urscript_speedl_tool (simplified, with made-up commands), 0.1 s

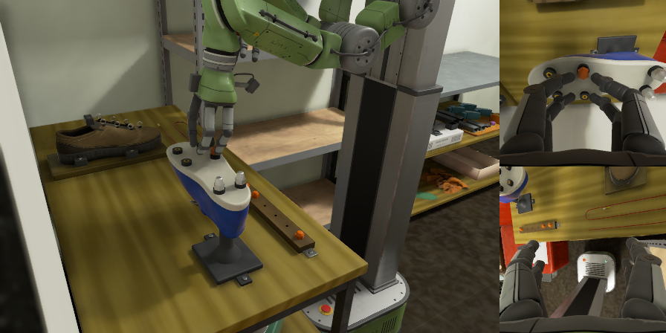R -29 270 1168, -18 87 -45, -44 34 83, 126, tips 18 -74 147, 18 74 147, -18 74 147, -18 -74 147. L -79 334 726, -16 98 -8, 43 -1 -90, 23, tips 19 19 146, 18 -19 147, -18 -19 146, -18 19 147. Base. Camera 538, 1 47 88, 100 -2 0

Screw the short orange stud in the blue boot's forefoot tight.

right: speedl(in_tool([0.000, 0.000, 0.000, 0.00, 0.00, 0.00]), a=5)
right: rq_move(0)
right: set_thumb([0.000, 0.000, 0.000])
right: set_index([0.000, 0.000, 0.000])
right: set_middle([0.000, 0.000, 0.000])
right: set_ring([0.000, 0.000, 0.000])
left: speedl(in_tool([0.002, 0.033, 0.002, -0.31, -0.01, -2.03]), a=5)
left: rq_move(210)
left: set_thumb([0.000, 0.000, 0.000])
left: set_index([0.000, 0.000, 0.000])
left: set_middle([0.000, 0.000, 0.000])
left: set_ring([0.000, 0.000, 0.000])
set_base([0.000, 0.000, 0.00])
